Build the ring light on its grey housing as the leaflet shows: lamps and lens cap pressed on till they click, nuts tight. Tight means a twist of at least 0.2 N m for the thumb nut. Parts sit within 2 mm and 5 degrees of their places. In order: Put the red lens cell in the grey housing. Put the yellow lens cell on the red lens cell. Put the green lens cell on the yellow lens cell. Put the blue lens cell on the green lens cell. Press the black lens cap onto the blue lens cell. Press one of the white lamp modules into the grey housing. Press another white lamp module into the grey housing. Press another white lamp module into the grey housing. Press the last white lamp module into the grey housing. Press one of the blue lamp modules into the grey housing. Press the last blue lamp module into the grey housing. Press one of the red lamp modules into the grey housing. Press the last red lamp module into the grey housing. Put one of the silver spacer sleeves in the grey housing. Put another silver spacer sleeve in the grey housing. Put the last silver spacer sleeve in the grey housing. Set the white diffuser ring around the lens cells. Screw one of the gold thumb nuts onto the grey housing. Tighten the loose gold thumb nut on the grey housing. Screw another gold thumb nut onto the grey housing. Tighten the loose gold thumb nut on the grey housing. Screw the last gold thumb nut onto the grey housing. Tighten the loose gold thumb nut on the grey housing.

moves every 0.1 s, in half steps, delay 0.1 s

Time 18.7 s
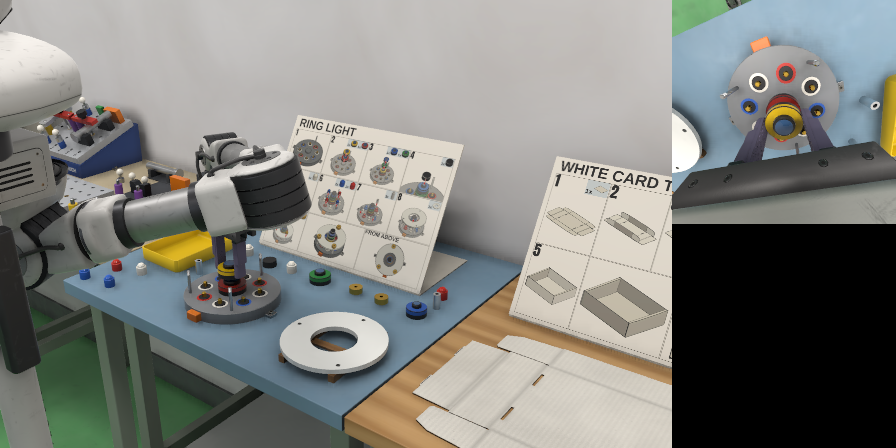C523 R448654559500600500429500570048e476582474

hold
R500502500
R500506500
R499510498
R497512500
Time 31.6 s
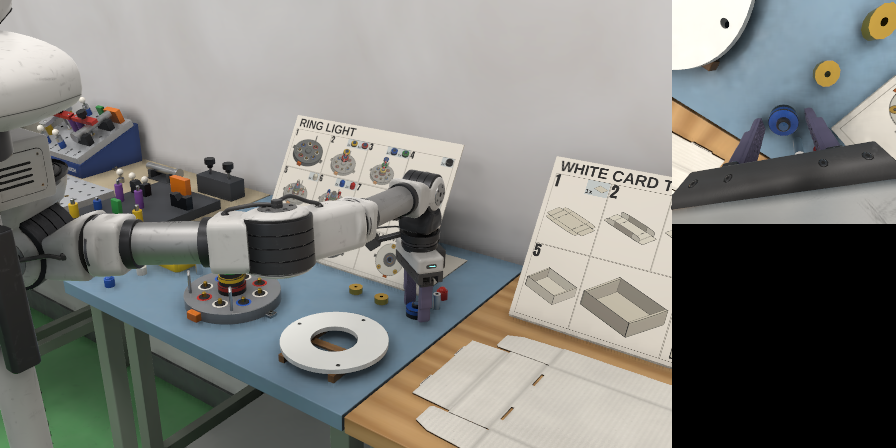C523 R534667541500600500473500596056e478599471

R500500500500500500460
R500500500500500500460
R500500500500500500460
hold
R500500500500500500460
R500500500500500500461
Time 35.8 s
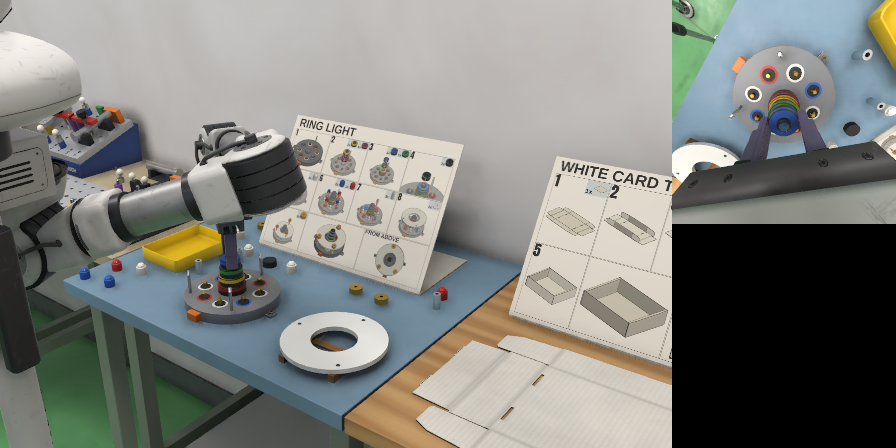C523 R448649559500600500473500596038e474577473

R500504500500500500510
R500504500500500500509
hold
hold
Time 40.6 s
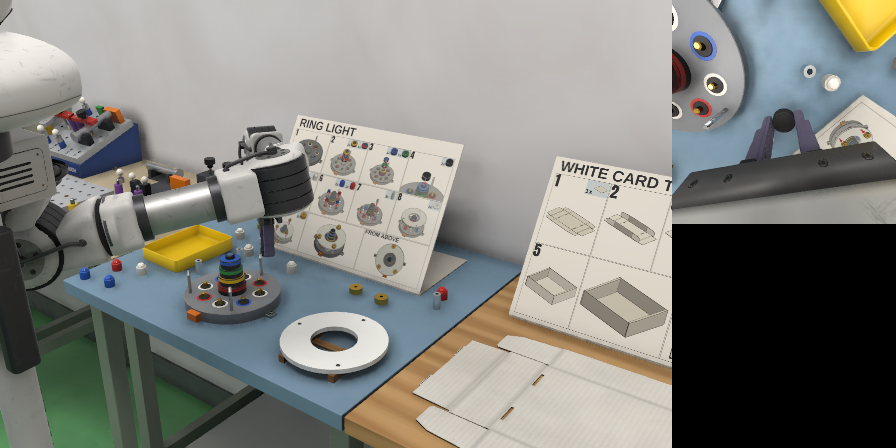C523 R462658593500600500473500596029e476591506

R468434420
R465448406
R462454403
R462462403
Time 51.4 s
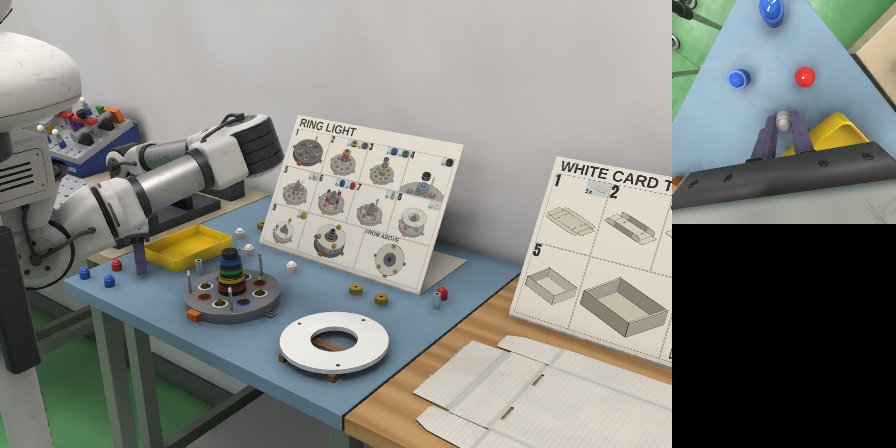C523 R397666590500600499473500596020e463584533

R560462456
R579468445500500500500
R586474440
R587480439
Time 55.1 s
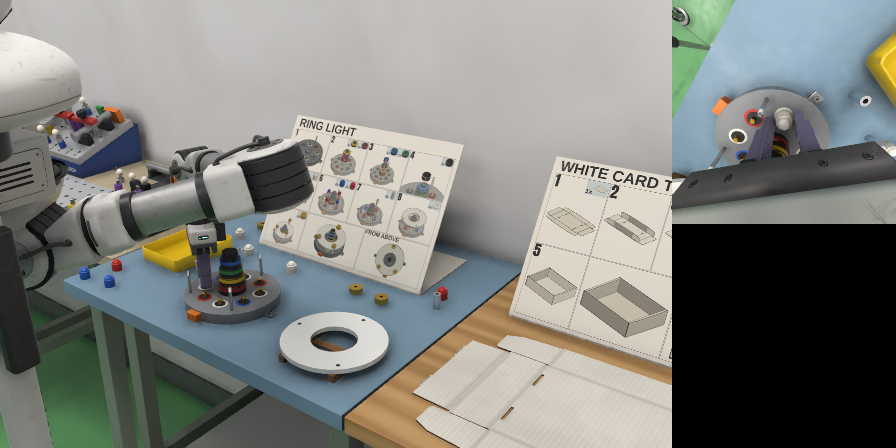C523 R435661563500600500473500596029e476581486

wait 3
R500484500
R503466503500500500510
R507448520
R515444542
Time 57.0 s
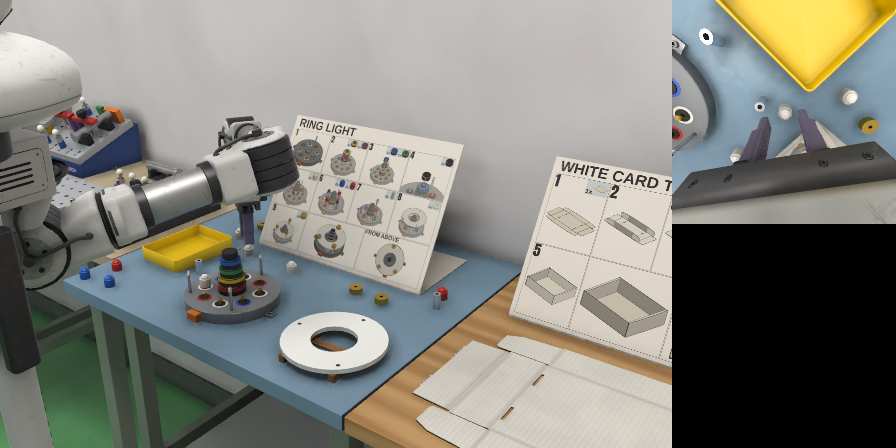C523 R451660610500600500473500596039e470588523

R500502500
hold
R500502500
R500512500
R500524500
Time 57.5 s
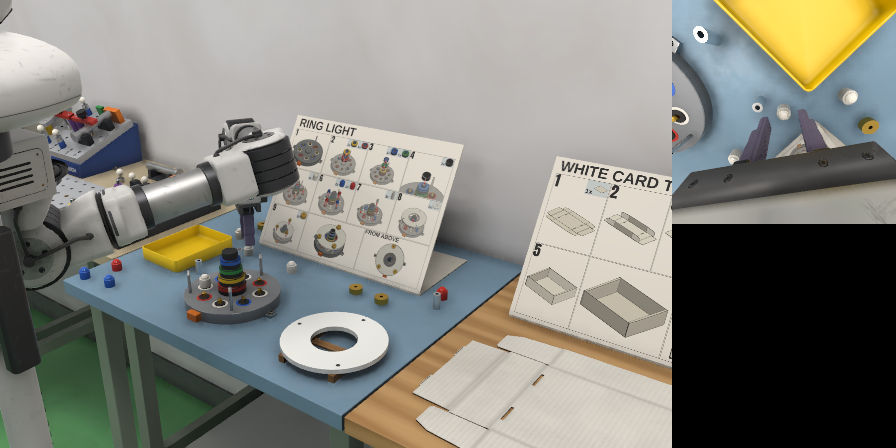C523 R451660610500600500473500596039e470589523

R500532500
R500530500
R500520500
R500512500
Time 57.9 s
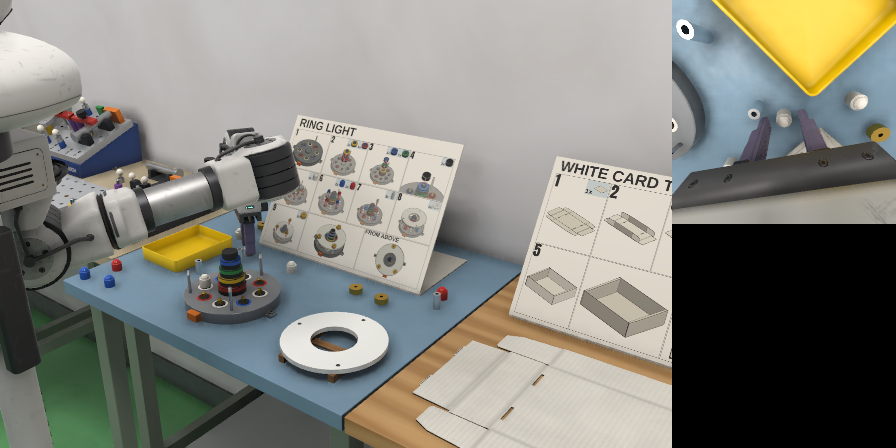C523 R451666610500600500473500596039e470592524

hold
hold
R500500500498500501461
hold
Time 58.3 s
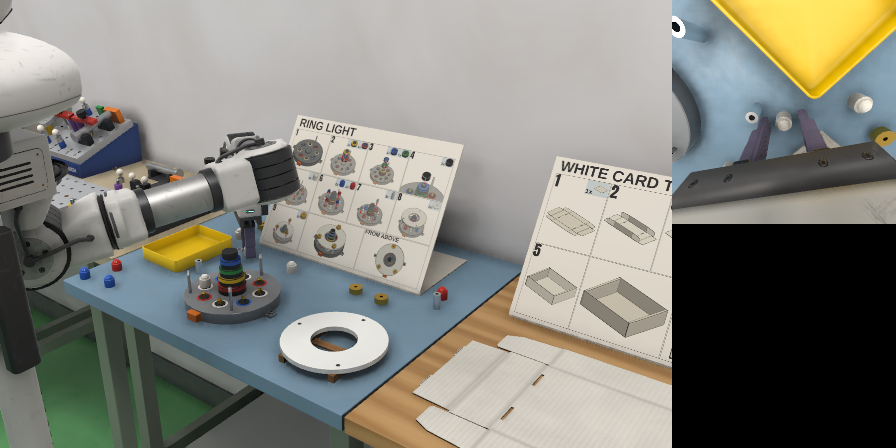C523 R451668610500600500473500596039e470593524

hold
hold
hold
hold
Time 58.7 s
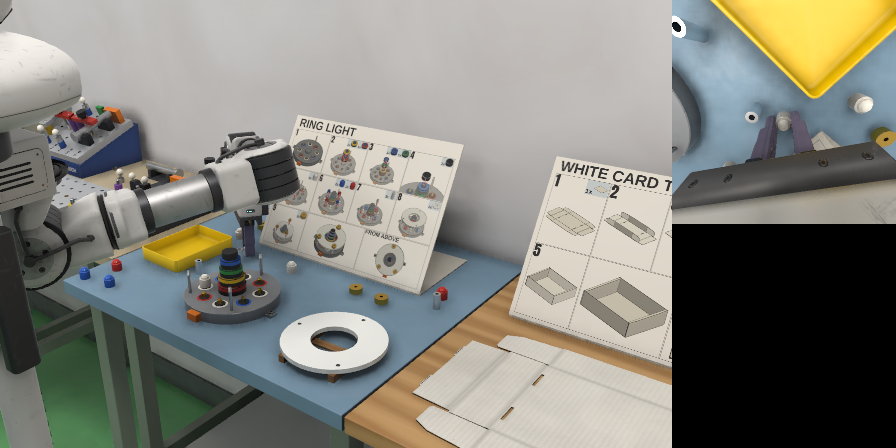C523 R451668610500600499473500596020e470593524

hold
hold
R500484500
R499466496
R502444480502496499500
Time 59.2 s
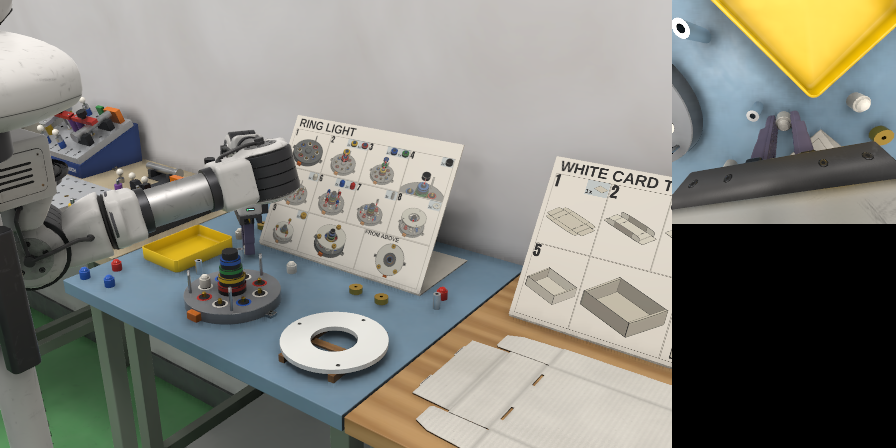C523 R451666610500600499473500596020e470592524

R503434461502492499500
R504446431500486500500
R504466412498482501500
R505484401498480501500
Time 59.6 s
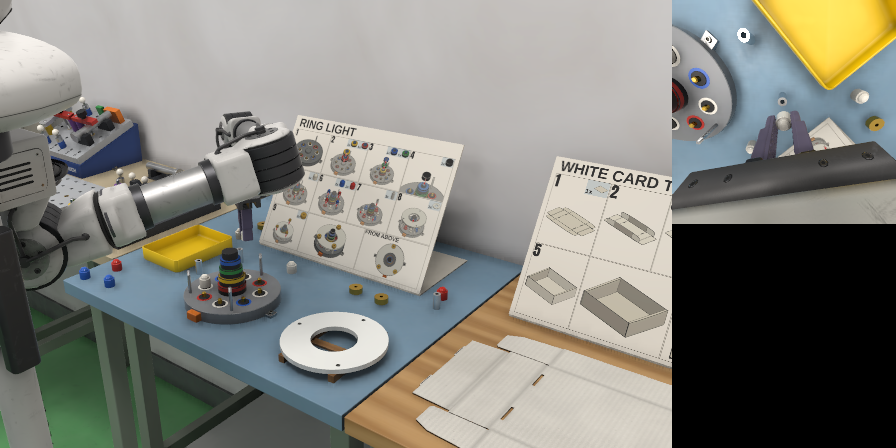C523 R451654600500600500466500594020e472585515

R505494398498480501500e516480405
R505504401500480500500
R503512411500482500500
R501520436498488501500
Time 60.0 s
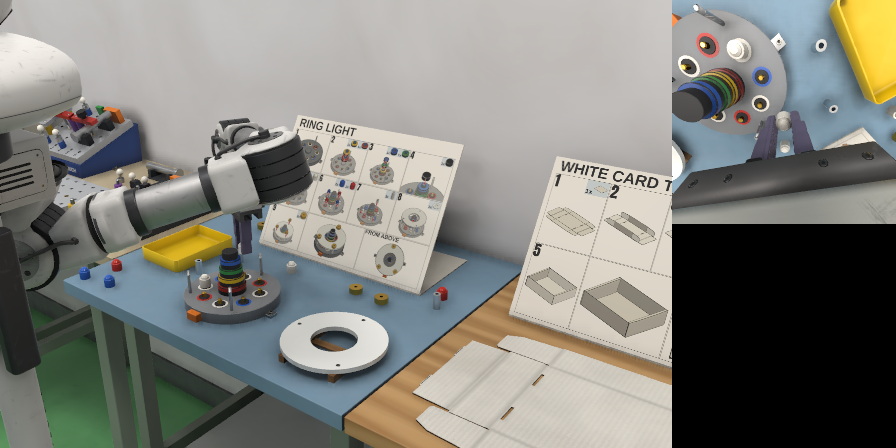C523 R452654580500600501453500588020e476581496

R501524465498494501500
R501518486
hold
hold
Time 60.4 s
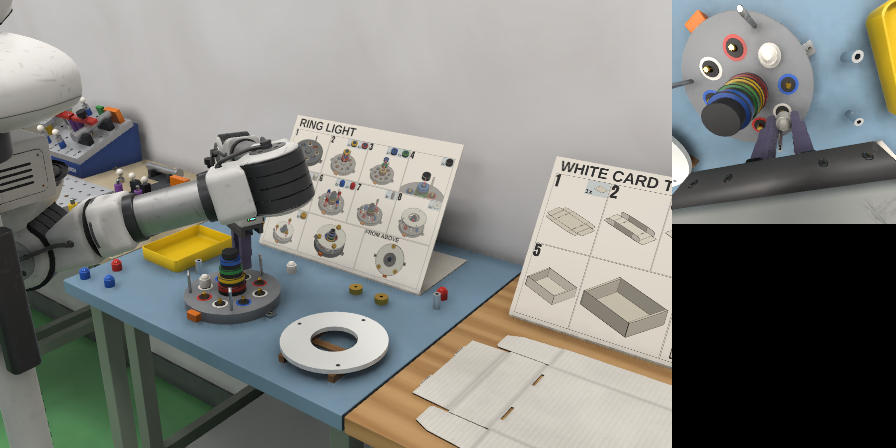C523 R452657573500600500449500586020e477583487

hold
R500506497
R502512496
R500516497
R500516500
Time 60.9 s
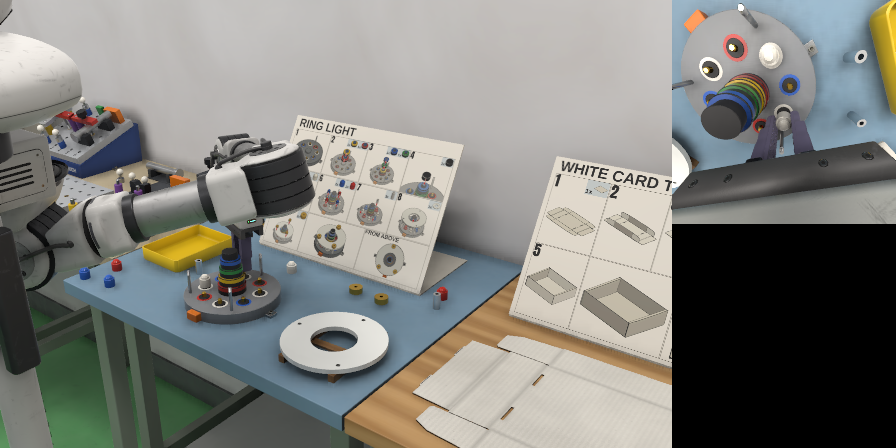C523 R452659572500600500449500586020e477583487

R500516500
R500518500
R500520500
R500520500
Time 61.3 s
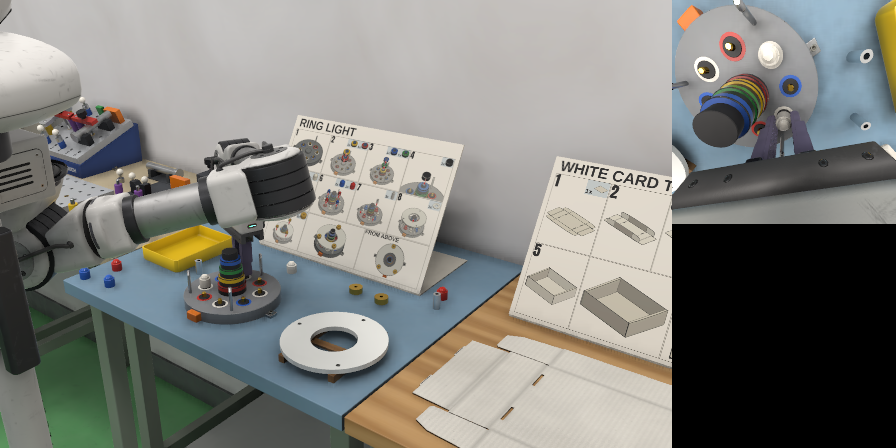C523 R452661572500600500449500586020e477585487

R500518500
hold
hold
R499504498
R499498498
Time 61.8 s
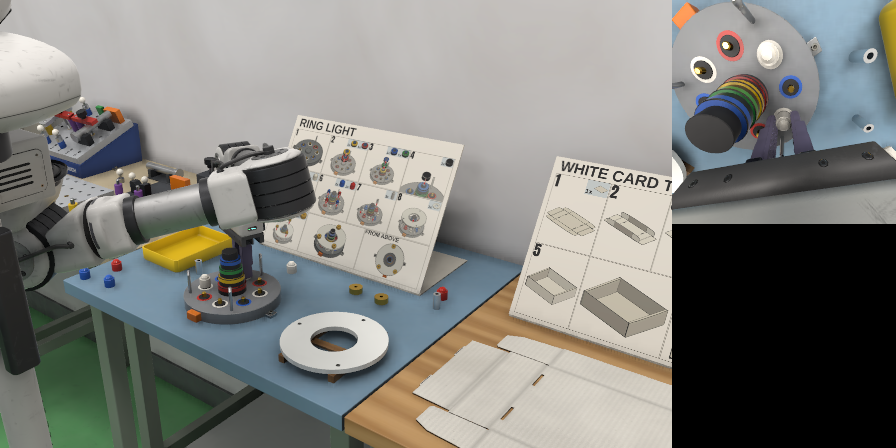C523 R452662572500600500449500586020e477585487

hold
R499498498500498500500
hold
hold
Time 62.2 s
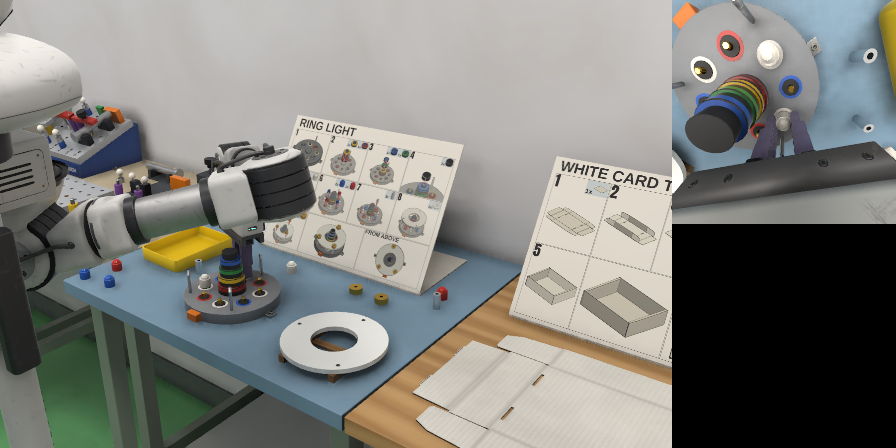C523 R452662572500600500449500586020e477585487

R500498500500500500510
hold
hold
hold
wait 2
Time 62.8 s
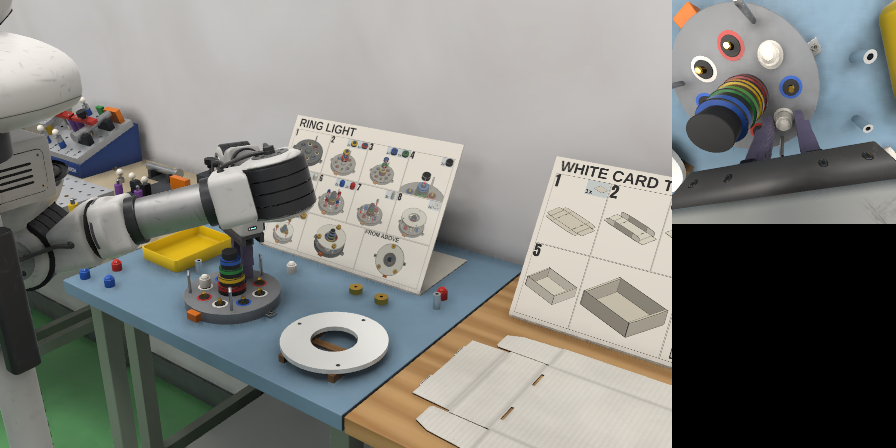C523 R452662572500600500449500586030e477585487

hold
hold
R499480498
R503460500500500500509
R518438511
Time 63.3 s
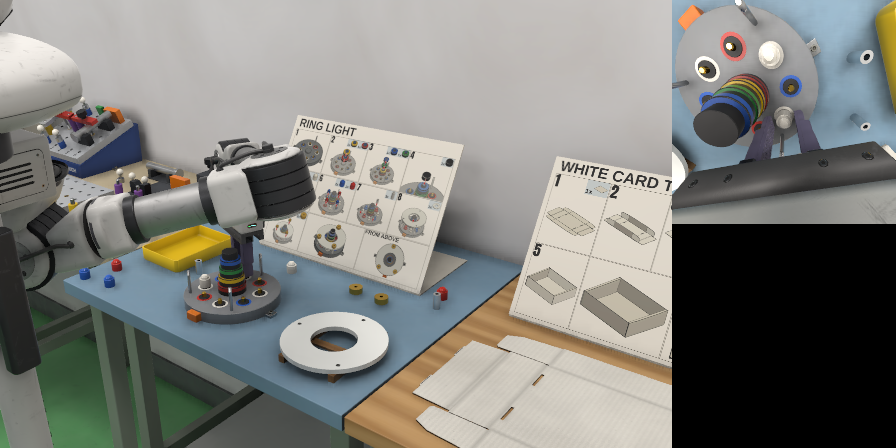C523 R452659572500600500449500586030e477584487

R536432524
R562460542
R578500554
R582534559
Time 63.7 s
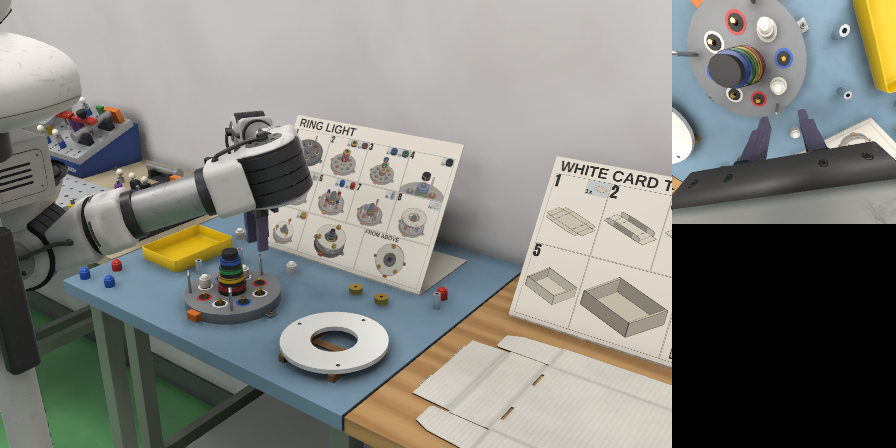C523 R462649578500600500449500586039e476580488

R571550555
R548552538500500500500
R525544520
R509528508
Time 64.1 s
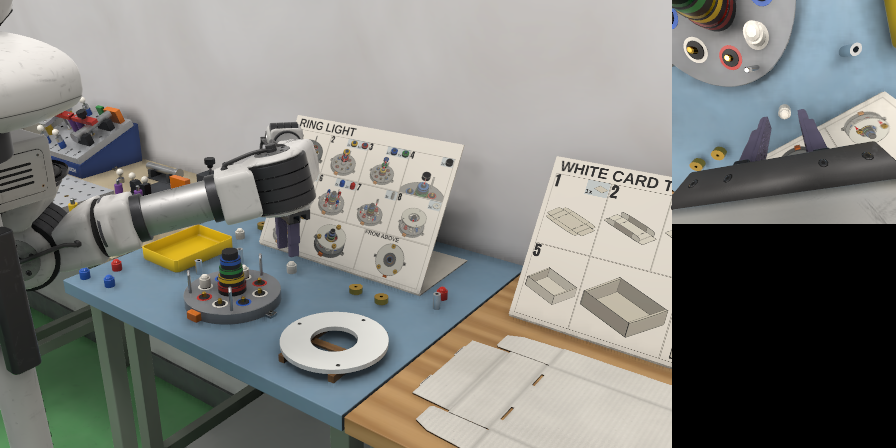C523 R474658587499600500449500586039e477587498

hold
R500502500
hold
R500502500
R500512500
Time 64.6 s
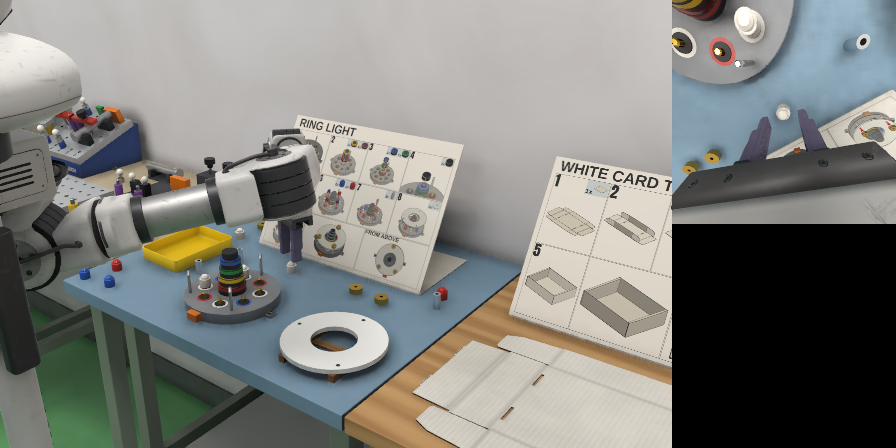C523 R475660588500600500449500586039e477589499

R500524500
R500532500
R500530500
R500520500
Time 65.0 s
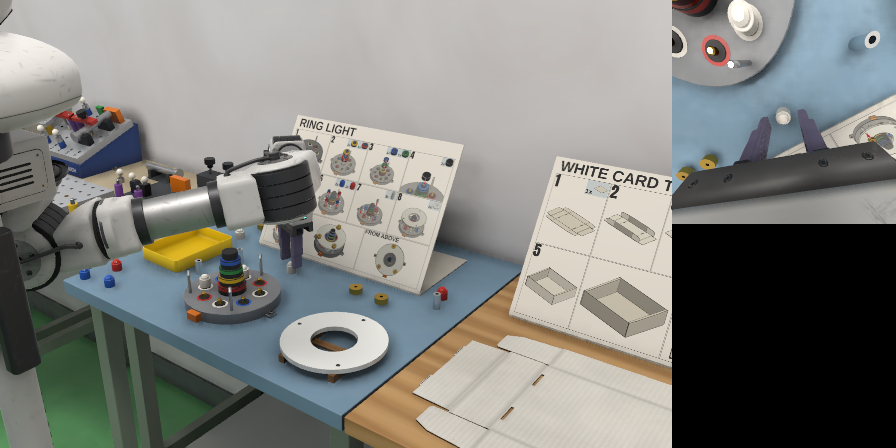C523 R475664588500600500449500586039e477591499

R500510500
R500504500
hold
R500500500500500500461
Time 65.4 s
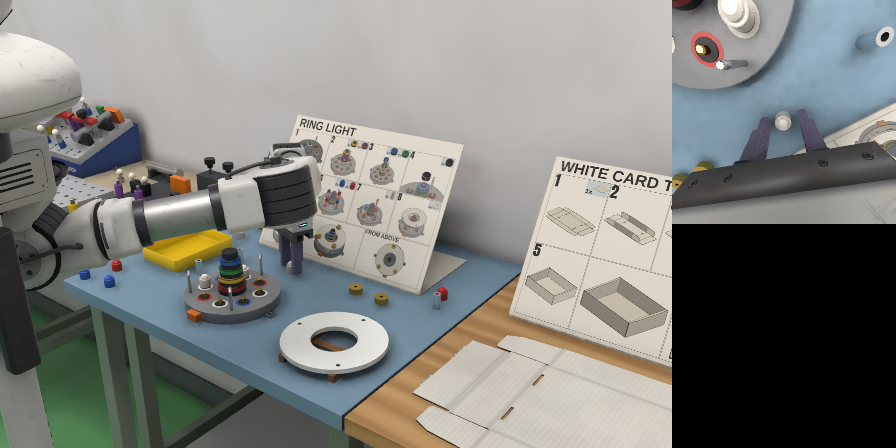C523 R475667588500600500449500586039e477593499

hold
hold
hold
hold
hold
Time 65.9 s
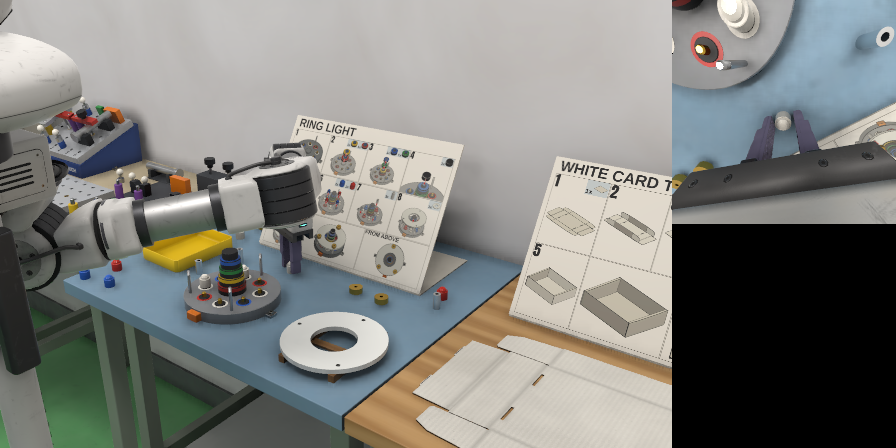C523 R475667588500600500449500586020e477593499

hold
hold
R501482492
R503464482500502500500
R507456449500506500500
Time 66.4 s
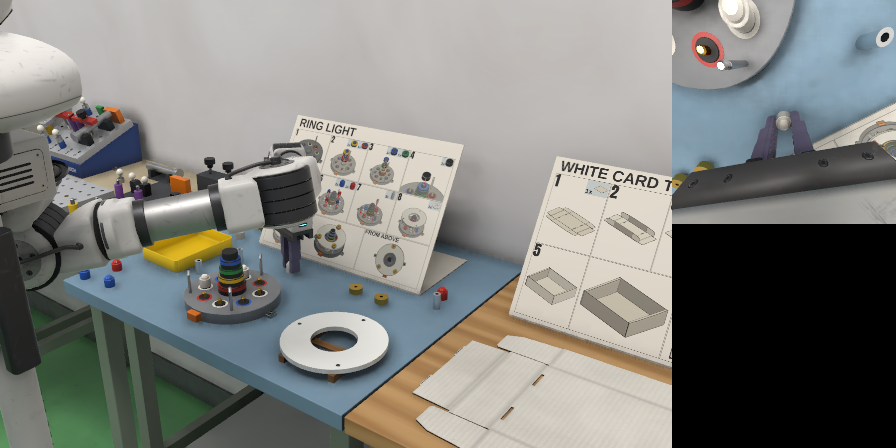C523 R475666587500600500449500586020e477592499

R506458418500508500500
R494464397500510500500
R473470394500512500500
R446478404498512501500
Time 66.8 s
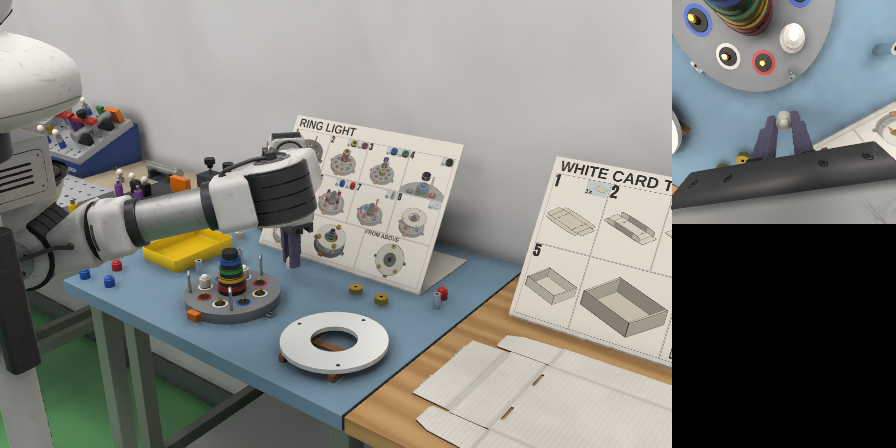C523 R475658573500600501453499588020e477586483

R434484420498510501500
R443504446498506501500
R463520469498504501500
R484520487
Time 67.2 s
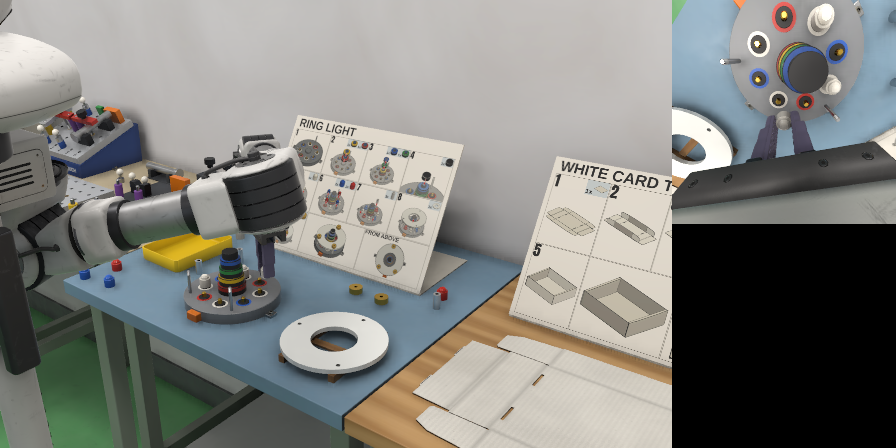C523 R464655556500600501459499591020e474581468

R495508497
hold
hold
R499504498
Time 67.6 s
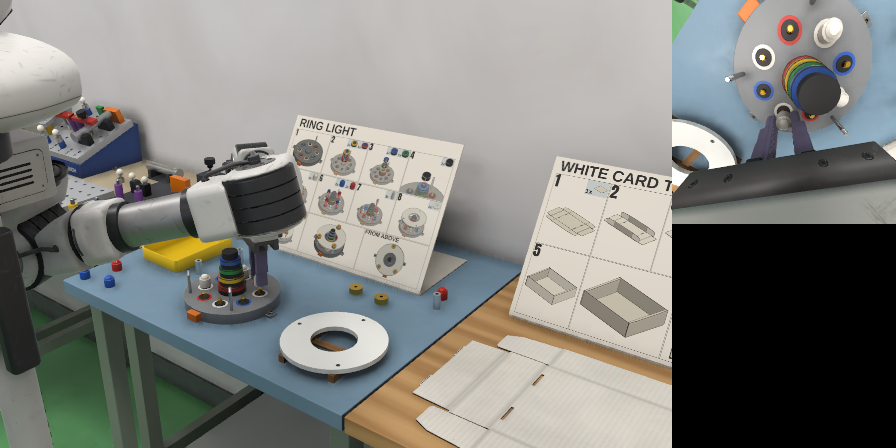C523 R462657555500600500460500592020e474582467

R499510498
R499516498
R500518500
R500516500
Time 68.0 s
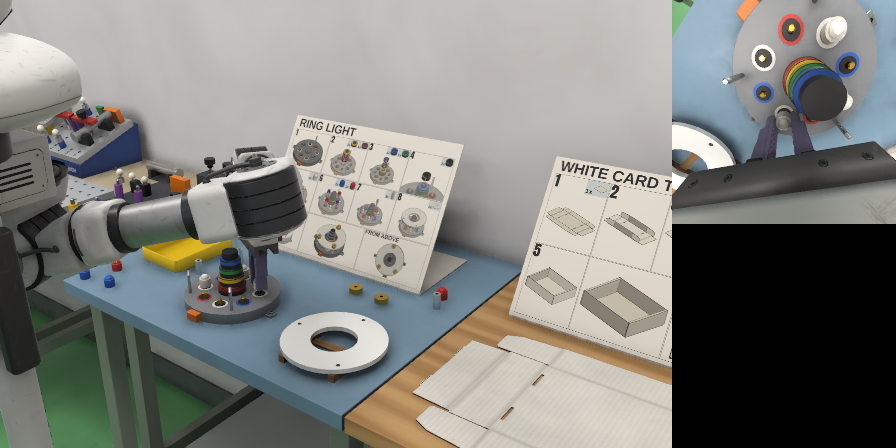C523 R462659554500600500460500592020e475583467

R500518500
R500520500
R500520500
hold
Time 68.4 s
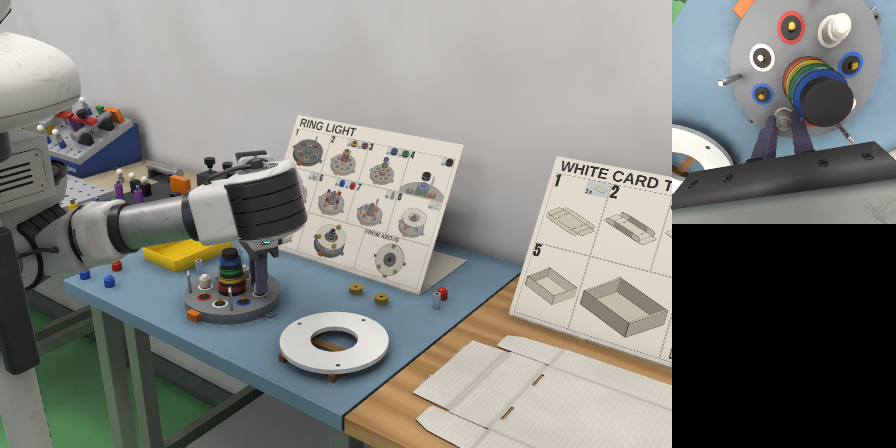C523 R462661554500600500460500592020e475584467

hold
R500504500
R499498498
hold
hold
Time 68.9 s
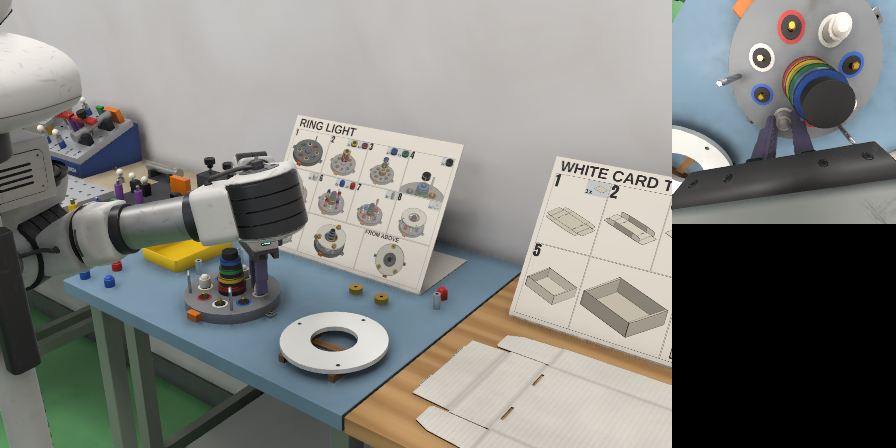C523 R462661554500600500460500592020e475584467

R500498500500500500510
hold
hold
hold
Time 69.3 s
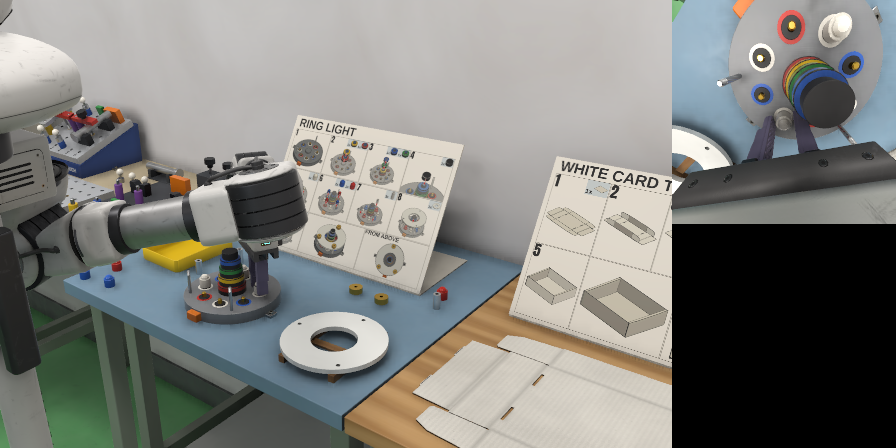C523 R462661554500600500460500592030e475584467

hold
hold
R499480498
R498458504500500500509
R493440529500498500500
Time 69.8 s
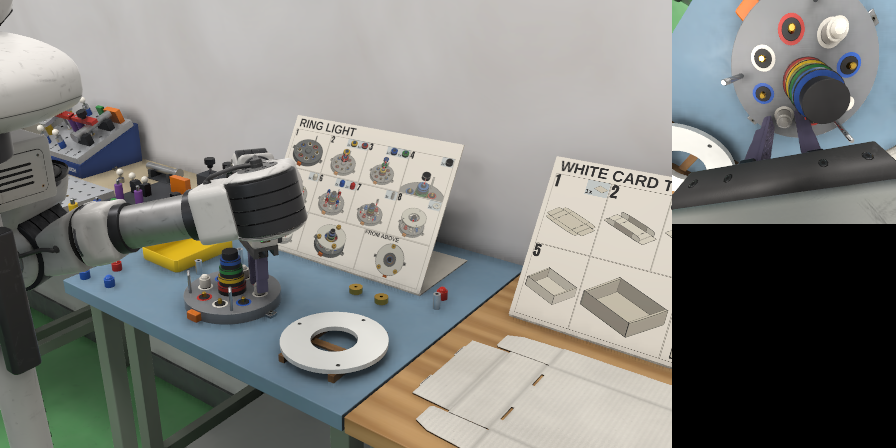C523 R461658554500600500460500592030e475583467

R487440559500494500500
R480460588500492500500
R475486606500490500500
R473502613500490500500
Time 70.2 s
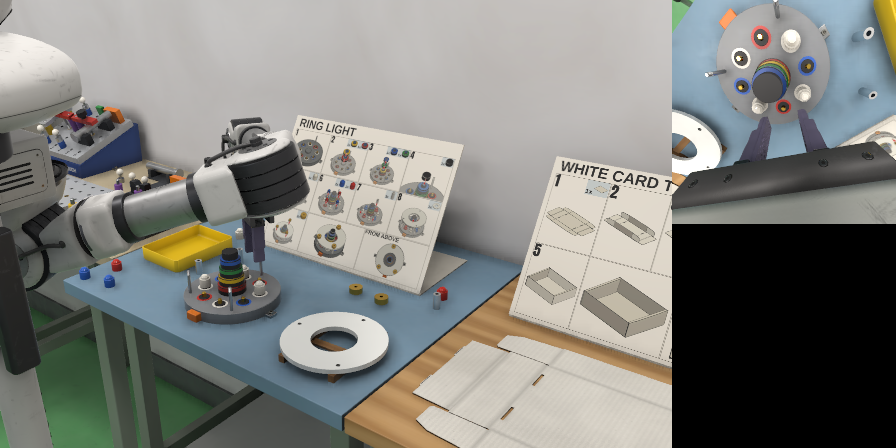C523 R459648568500600500457500590039e475579477

R474506614500488500500
R474506614500488500500
R473506613500490500500
R471508614502490499500
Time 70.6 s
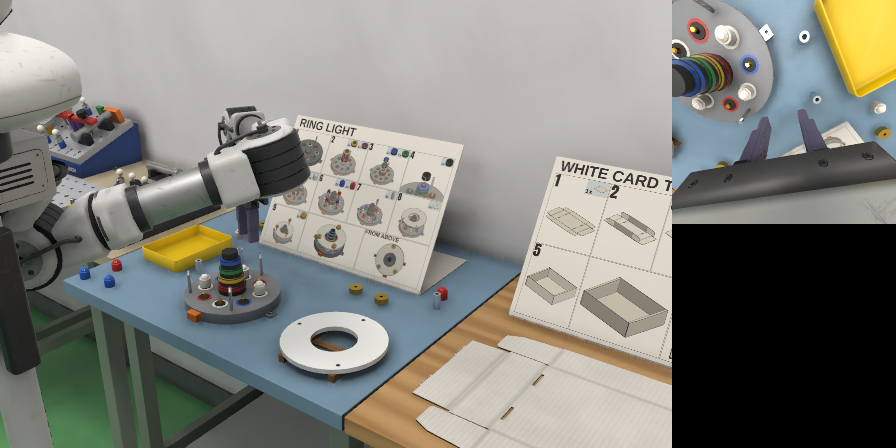C523 R453649592499600499449500586039e475581502

R474508614502490499500
R474508614502488499500
R474510614500488500500
R475524609501490502500
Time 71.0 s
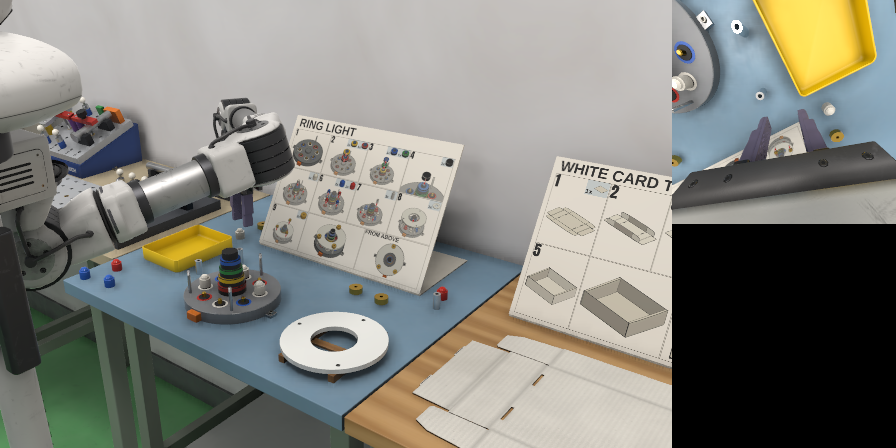C523 R448651615500600499443501582039e468585525

R478538598503492500500
R488546566502494499500
R495544534
R501528510
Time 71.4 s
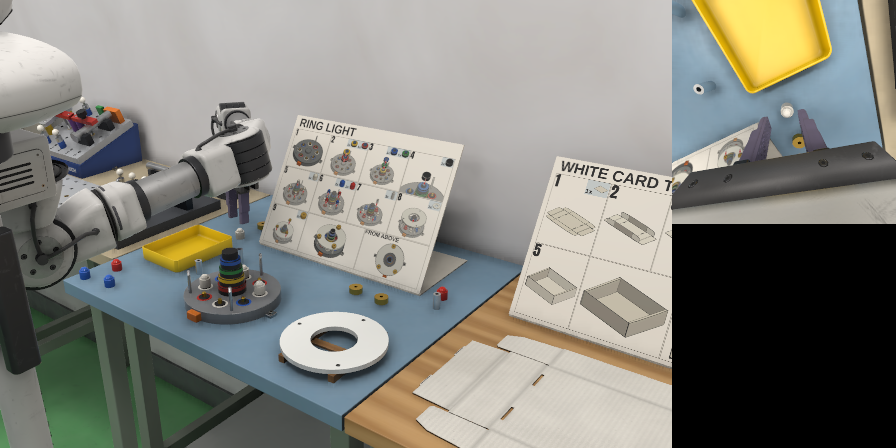C523 R444658632500600499438501579039e457592543

R501512502
hold
hold
R500512500
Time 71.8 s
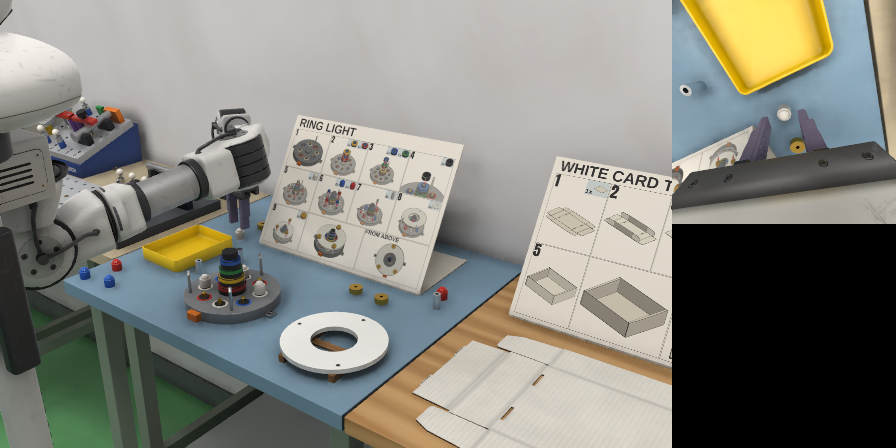C523 R444660633500600500438500579039e457594545

R500524500
R500530500
R500528500
R498520501
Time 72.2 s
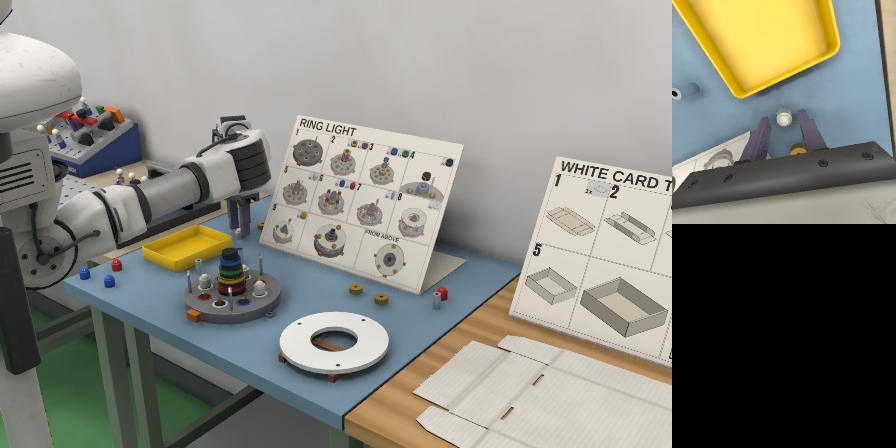C523 R444665633500600500438500579039e457596545

R498512501
R500504500
hold
R500500500500500500461
R500500500
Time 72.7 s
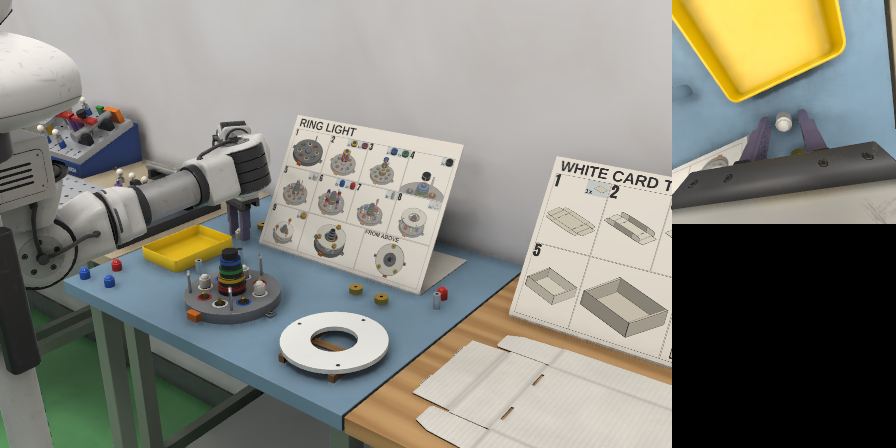C523 R444667633500600500438500579039e457597545

hold
hold
hold
hold
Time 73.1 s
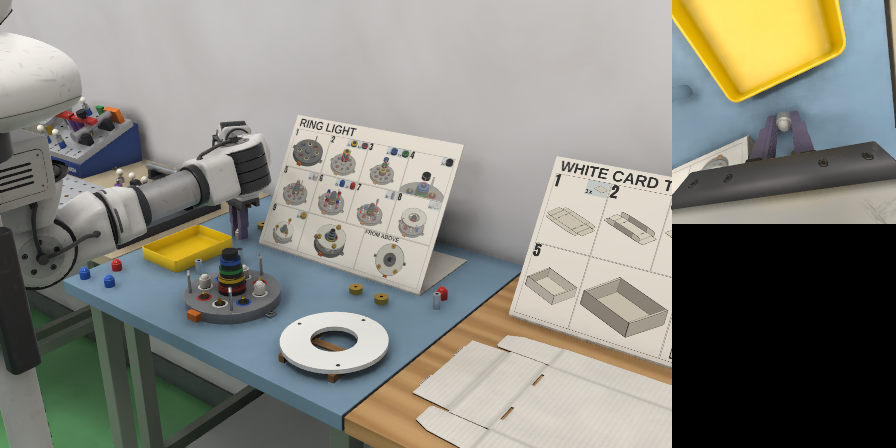C523 R444667633500600500438500579020e457597545

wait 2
R500482497
R498464491500498500500
R493448467500490500500
R486446438500484500500
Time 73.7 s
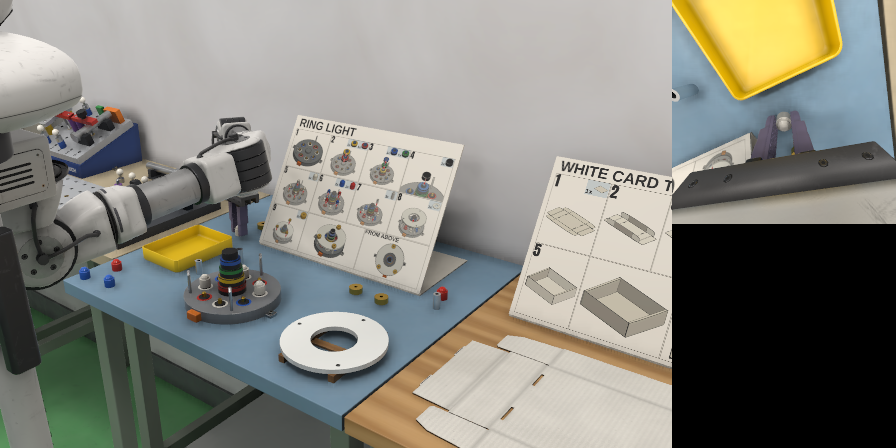C523 R443664632500600500438500578020e457595544

R481456413500478500500
R478470400500474500500
R476480395500474500500
R477484393498474501500
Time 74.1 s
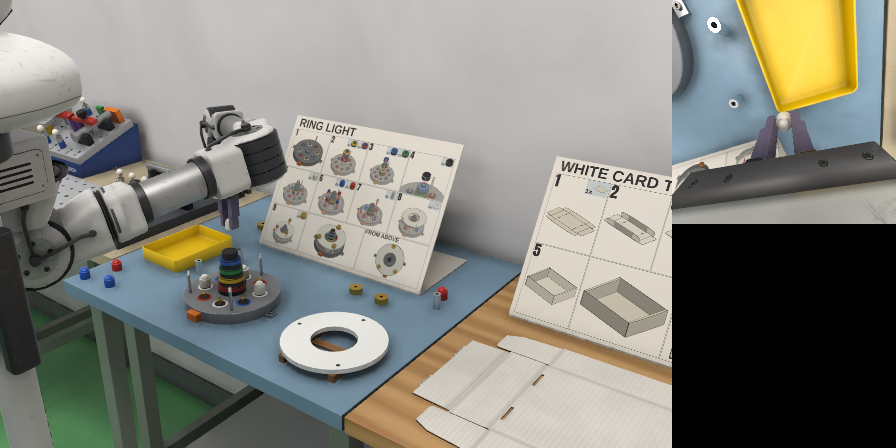C523 R440655617501600501427500568020e466588531

R476484392498472501500
R476486392498472501500e525474418
R476486392498472501500e520478419
R477484393498474501500e518482416
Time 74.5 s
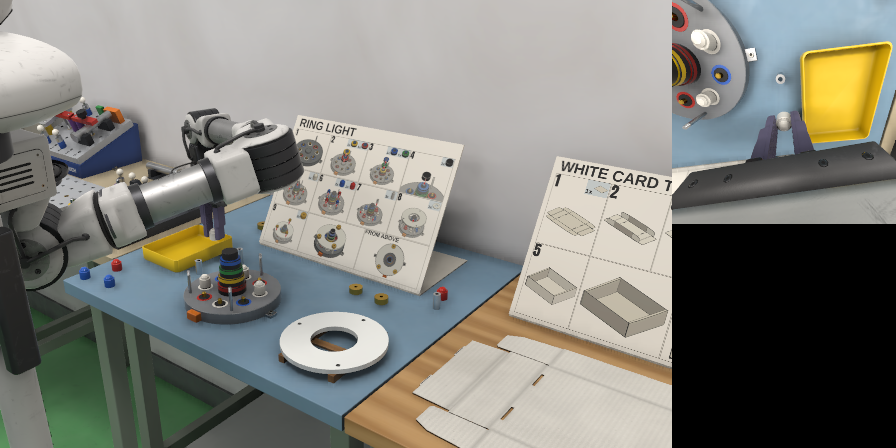C523 R434652595500600501415500553020e472583513

R481486392498474501500
R487486393499472498500
R500486392499472498500
R515486395497472500500
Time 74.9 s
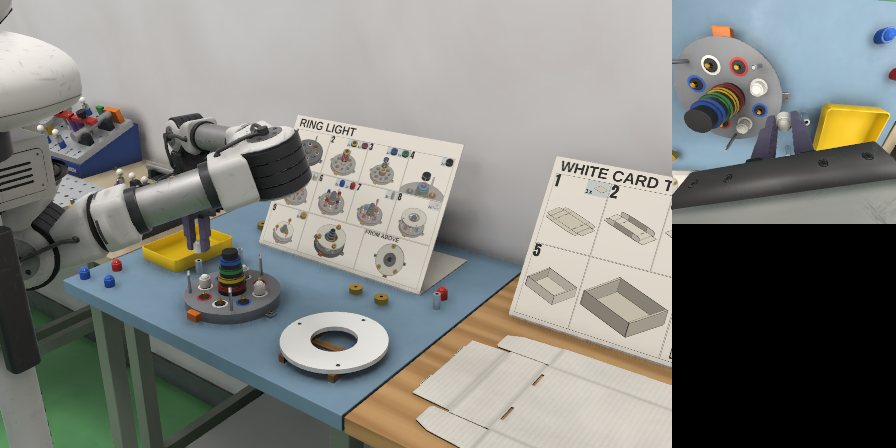C523 R430649573500600501407500536020e475580495

R539488401498474501500
R556496412498478501500
R559522428498482501500
R551546449500486500500
